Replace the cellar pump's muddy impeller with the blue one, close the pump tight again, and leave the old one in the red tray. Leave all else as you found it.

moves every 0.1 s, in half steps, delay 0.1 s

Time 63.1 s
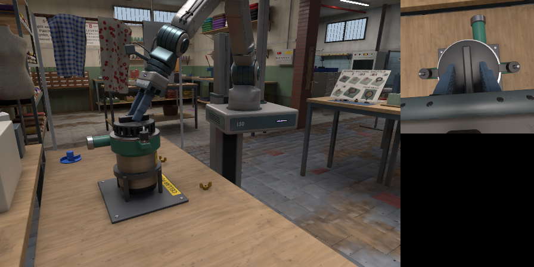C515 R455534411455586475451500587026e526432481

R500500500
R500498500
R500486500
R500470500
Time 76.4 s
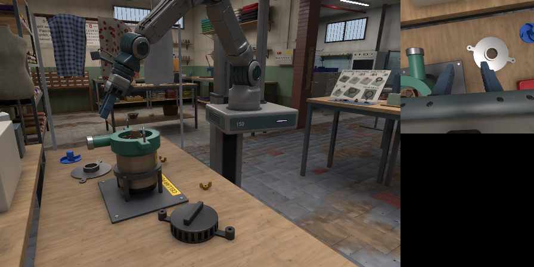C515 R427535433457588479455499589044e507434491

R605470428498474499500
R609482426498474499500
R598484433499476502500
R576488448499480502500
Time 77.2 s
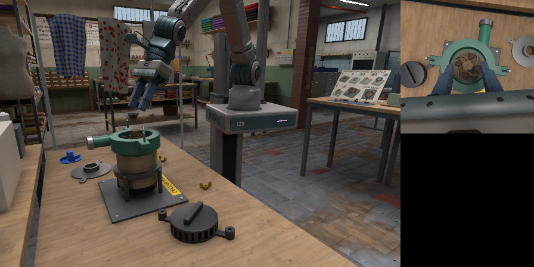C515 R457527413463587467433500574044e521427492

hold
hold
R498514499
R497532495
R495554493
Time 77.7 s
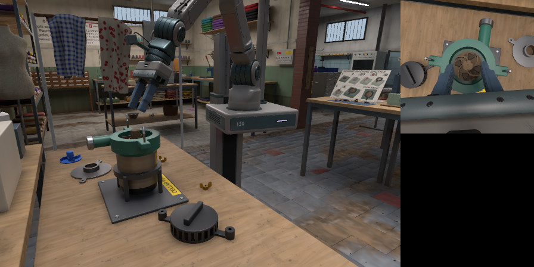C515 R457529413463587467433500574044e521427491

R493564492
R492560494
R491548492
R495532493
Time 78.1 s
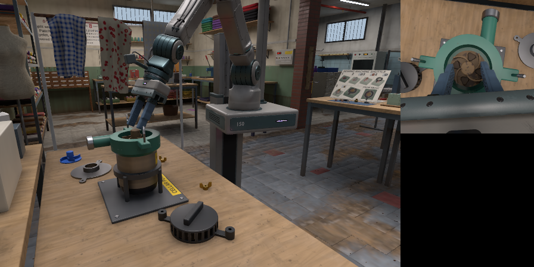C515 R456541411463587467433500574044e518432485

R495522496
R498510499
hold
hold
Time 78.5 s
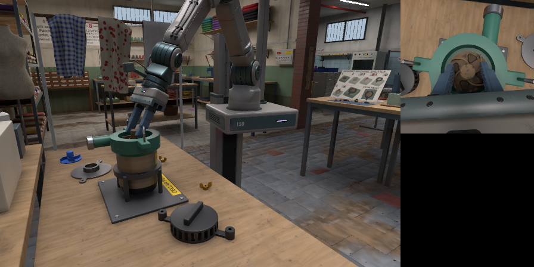C515 R455545410463587467433500574044e516435482

R500500500500500500460
R500500500500500500460
R500500500500500500470
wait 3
R500492500
R500486500
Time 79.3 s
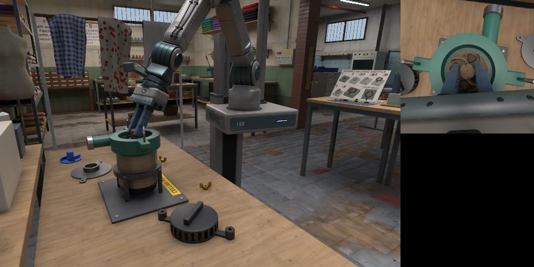C515 R455545410463587467433500574024e516435482

R500474500
R500462500
R500448500
R502432501
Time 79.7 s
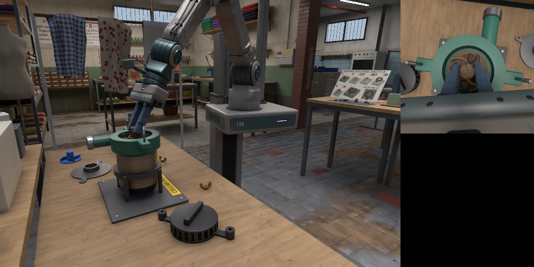C515 R455542410464587467433500574024e517434483

R503432503
R502450504
R500482500
R500498497
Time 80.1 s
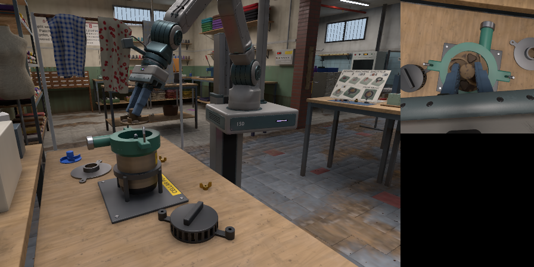C515 R455530410463587466433500574024e519429489

hold
R500500500
hold
hold
R509500518501506498500
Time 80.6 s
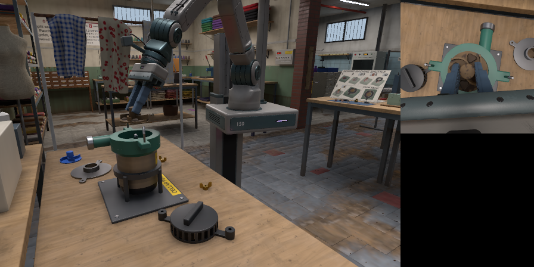C515 R455529410463587467433500574024e519429489

R518500541501512496500
R532498575502524494500
R535500603502534491500e543466542
R524500623503540490500e538466549
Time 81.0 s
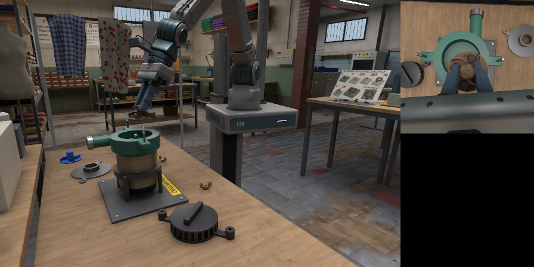C515 R459529421462588472442501581024e523426492

R501500632505542491500e527472550
R476500638505544494500
R460502638504546495500
R454508636504546495500
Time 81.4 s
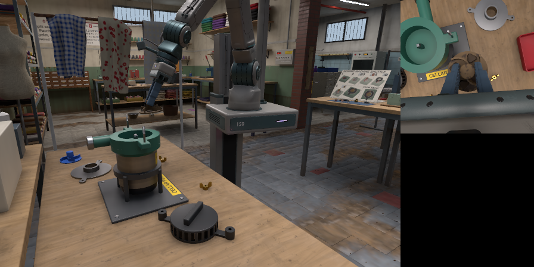C515 R458530447461591485468501595024e529420502

R449518629505544497500
R444538617503544500500
R440558606503544503500
R436576598505544504500
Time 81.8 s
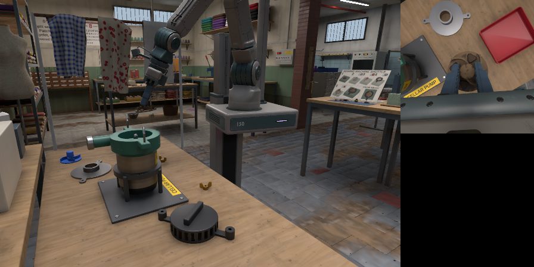C515 R447535472460592499499500600024e527420505

R433584592503544505500
R433586590502544507500
R434586591504542508500
R435582586502540510500
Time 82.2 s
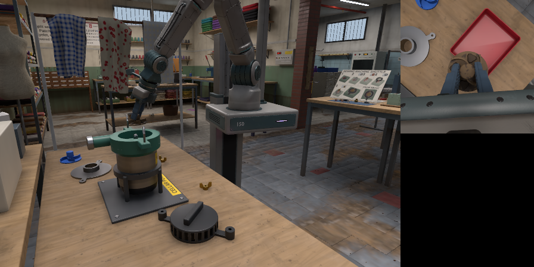C515 R432554493459590516533498594024e511433489

R440576580501538511500
R452558562502530510500
R470538540502518507500
R486518517500508503500
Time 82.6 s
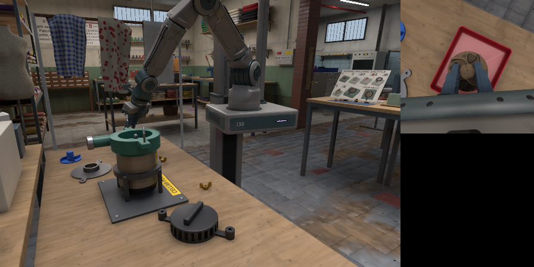C515 R423566505458587526552499586024e501444482

hold
hold
hold
hold
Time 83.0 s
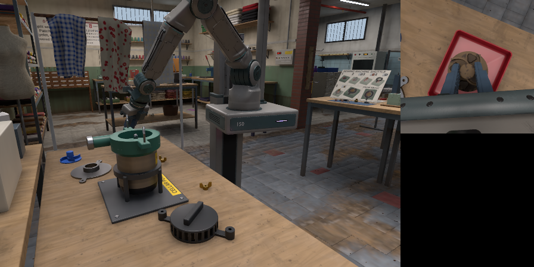C515 R422568507458587527554500584024e499447481

R501518496
R502540491
R502560491
R499562494
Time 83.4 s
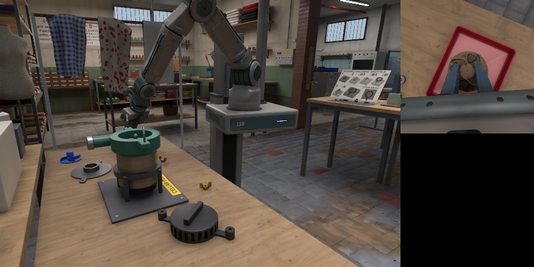C515 R422574506459587527553499584024e497452478

R501550498
R500530500
R500512500
hold
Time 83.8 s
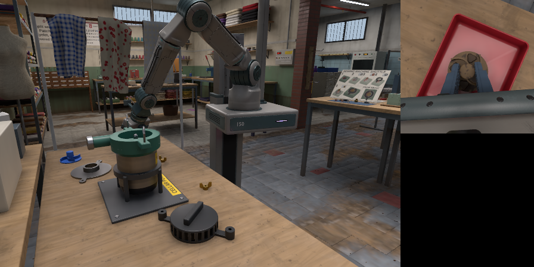C515 R422582505458587527554500584024e494458475

hold
hold
R500500500500500500520
hold
hold
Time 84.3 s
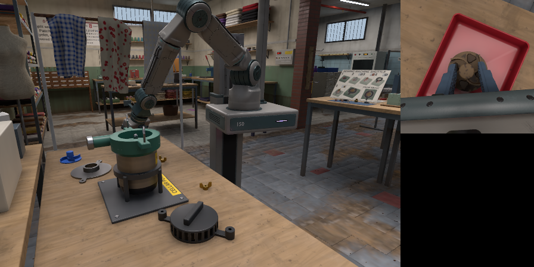C515 R422582505458587527554500584044e494458475

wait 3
R500488500
R500476500
R494460495500498500500
R483452489500496500500
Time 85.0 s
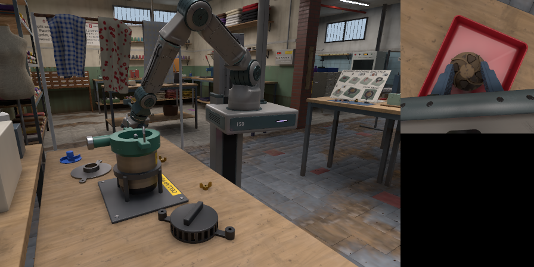C515 R422580505458587527553500584044e494456476

R456456475500488500500
R430468459500480500500
R406484444500472500500e457508537
R395490436499468502500e446520541
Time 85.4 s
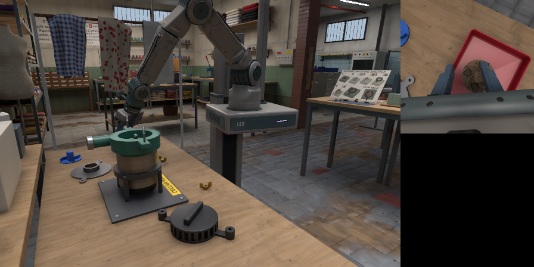C515 R412571499456587522545500590044e492452483

R389494433500466503500e440530542
R388494432500466503500
R392496433502468504500
R401496441502470504500
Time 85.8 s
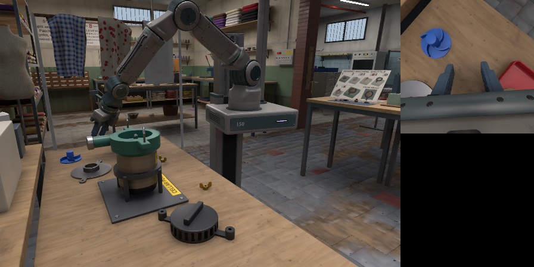C515 R389570485451586512523500597044e480459491

R425496452500476503500
R448496468500484503500
R475500483
R492500491499496502500
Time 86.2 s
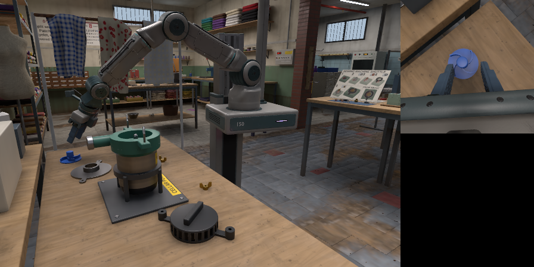C515 R376569477448585505509499600044e474465494

hold
hold
hold
R498514499
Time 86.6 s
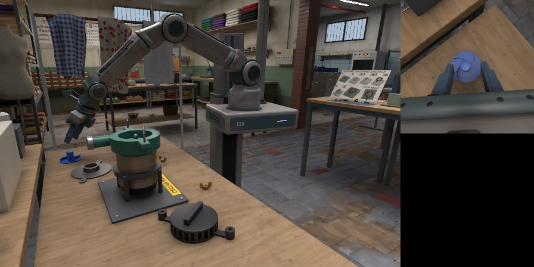C515 R375569476448585504508500600044e473466495

R494528498
R491544495
R487550494
R488548496
